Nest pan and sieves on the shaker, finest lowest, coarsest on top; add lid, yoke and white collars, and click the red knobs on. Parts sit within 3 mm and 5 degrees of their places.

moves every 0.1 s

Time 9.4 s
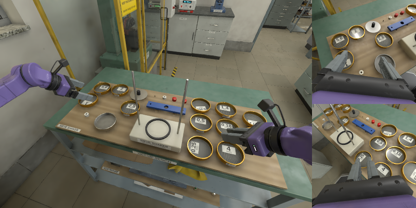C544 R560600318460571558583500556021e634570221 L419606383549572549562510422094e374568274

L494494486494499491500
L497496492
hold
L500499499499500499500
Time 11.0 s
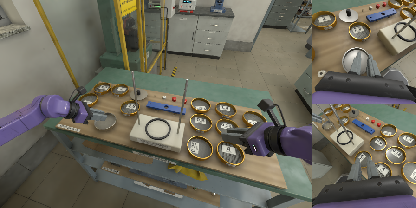C544 R560600318460571558583500556021e634570221 L444625359557571541558500419020e370579265

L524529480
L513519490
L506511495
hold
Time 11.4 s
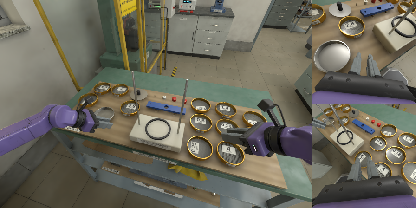C544 R560600318460571558583500556021e634570221 L448632356558571540557500418020e370579264

hold
hold
hold
L496499510
L492498520
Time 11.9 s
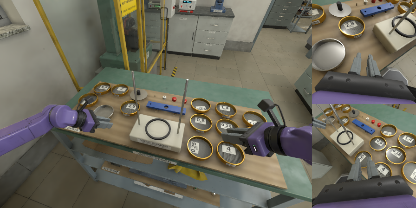C544 R560600318460571559583500556021e634570221 L448632357559570540556500417020e370579265

L487501530
L485506534
L488511528
L491513519
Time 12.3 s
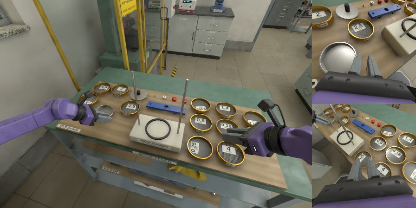C544 R560600318460571558583500556021e634570221 L444634366559571540556500417020e373574272

L495513509
L498511504
L499510501
L499510501499499501480
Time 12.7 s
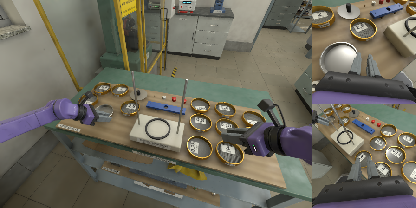C543 R560600318460570559583500556021e634570222 L443635368559570541556501417019e373573275

hold
hold
hold
hold
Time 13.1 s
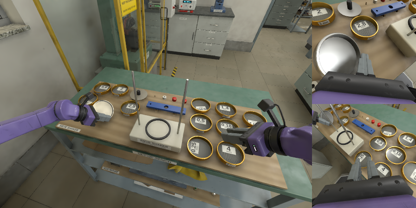C544 R560600318460571558583500556021e634570221 L443637368558571541557500418000e374572275

hold
hold
hold
L500500500500500500520
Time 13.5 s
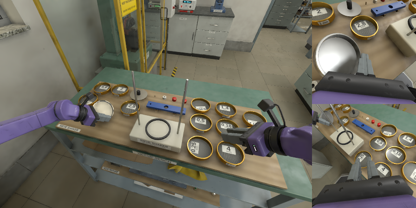C544 R560600318460571559583500556021e634570221 L443637368558571540557500418000e374572275

hold
hold
L500501500
L500497500
